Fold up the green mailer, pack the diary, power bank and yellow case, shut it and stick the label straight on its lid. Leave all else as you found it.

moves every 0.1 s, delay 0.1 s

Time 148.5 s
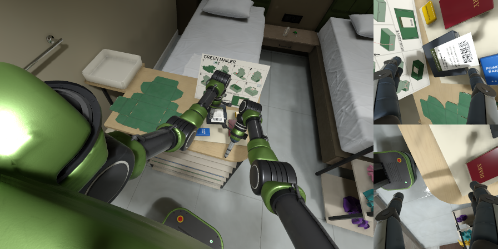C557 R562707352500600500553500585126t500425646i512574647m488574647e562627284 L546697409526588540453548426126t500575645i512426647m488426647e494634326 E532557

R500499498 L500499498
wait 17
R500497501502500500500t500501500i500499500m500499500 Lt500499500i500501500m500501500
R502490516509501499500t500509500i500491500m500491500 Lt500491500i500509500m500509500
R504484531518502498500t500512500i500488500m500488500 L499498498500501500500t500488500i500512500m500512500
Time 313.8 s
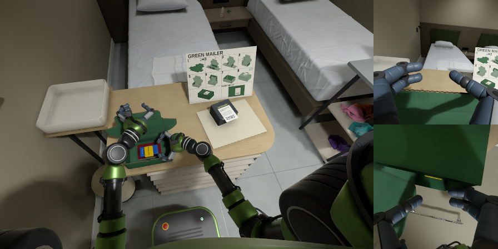C558 R467694336413549495522530407045t500468629i512529630m488531631e558658247 L448645363481508598598501519046t500533630i512469630m488469630e445657219 E490558

L504514478515500501500
R500503500i500504502 L504518480512500500500
Ri500505502 L503524483509500499500
Ri500506502 L502528487
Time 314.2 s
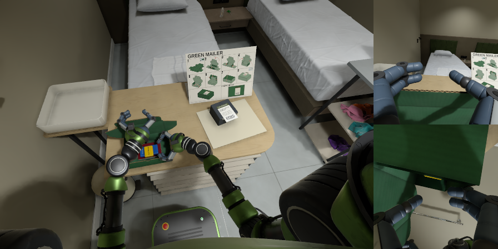C558 R466694336413549495522530407045t500468629i512528630m488531631e557658248 L449646355481493598598503519047t500533630i512469630m488468630e445655211 E490558

L501526490503501497500
Ri500506502 L501523491
Ri500506502 L502523491500500497500
L502523493499500498500
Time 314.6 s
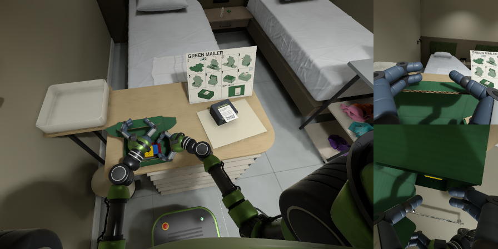C558 R467694336413549495522530407046t500468629i512530630m488531631e558658247 L450655351482491598598502519046t500533630i512469630m488469630e445654207 E490558

L501524496497500498500
L500524500494501498500
L499523504492500497500
L498522508491500497500
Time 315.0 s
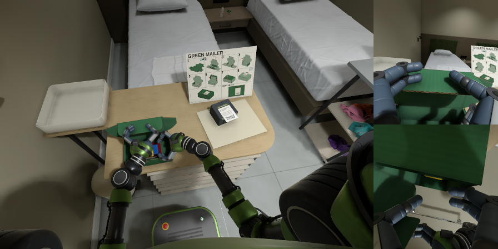C558 R467694336413549495522530407046t500468629i512530631m488531631e558658247 L450662350481496598598501519046t500533630i512469630m488469630e445654206 E490558

L498521511490500497500m500500501
Ri500506502 L498520513490500497500
L498516512491500498500m500500501
L498511508
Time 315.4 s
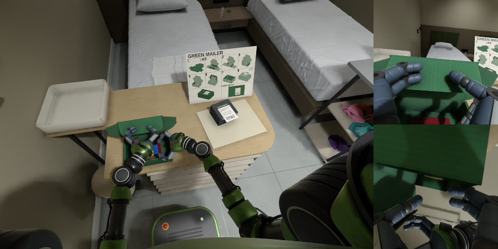C558 R467694336413549495522530407046t500468629i512531631m488531631e558658247 L450669353481507598598500519046t500533630i512469630m488469631e445655210 E490558

L500504501
L502498492
Ri500506501 L503494486
L504492482
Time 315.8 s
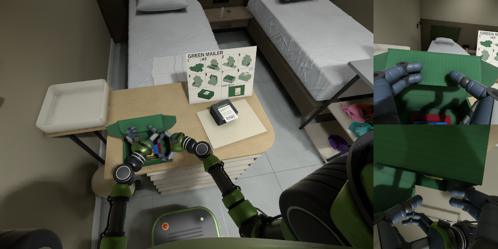C558 R467694336413549495522530407046t500468629i512531631m488531631e558658247 L450670352481510598598501519046t500533630i512469630m488470631e445654208 E490558

L503494484m500499501
L502496490
L501498496
Lm500499500
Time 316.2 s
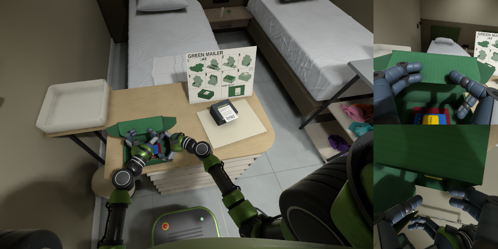C558 R467694336413549495522530407046t500468629i512531631m488531631e558658247 L451668348481510598598500519046t500533630i512469630m488469631e445653204 E490558

hold
hold
R504491498509500502500 L490495489
R509479497515500503500 L478490480499500498500m500499500
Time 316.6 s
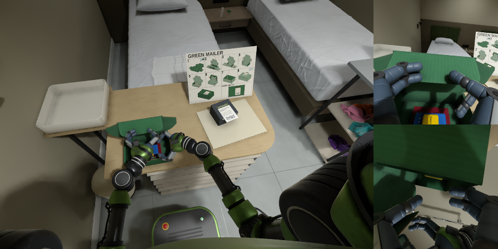C558 R467694336413549495522530407046t500468629i512531631m488531631e558658246 L451668348481510598598500519046t500533630i512469630m488469631e445653204 E490558

R518472499517500504500 L465487481495500491500
R527473503513500504500i500498499 L457487491490499482500
R534480508508499503500i500496499 L450490503484498472500
R537486513i500495499 L447494508480498465500m500499500
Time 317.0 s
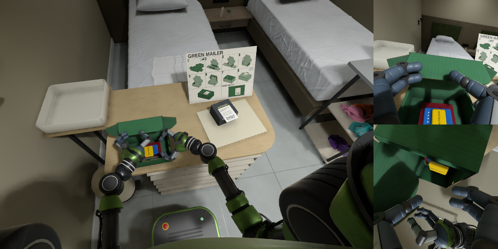C558 R473686336411546503521546414048t500468629i512535631m488531631e559657241 L439664343483519597598489519046t500533630i512469630m488469631e455652204 E490558

R537489517 L448497502477497461500
R536490518500500501500 L451499494476497460500
R534490519499500501500 L455499492475497460500m500501500
R532490519 L457499496475497459500m500501500
